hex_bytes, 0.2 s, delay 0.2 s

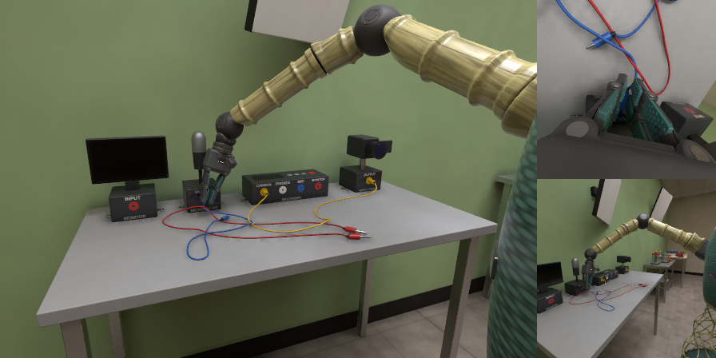R -190 312 946, -30 93 -21, -88 -36 -32, 11. Base. Camera 372, 0 26 97, 100 0 0

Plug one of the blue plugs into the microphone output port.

7D7805801800800800FFF800800800
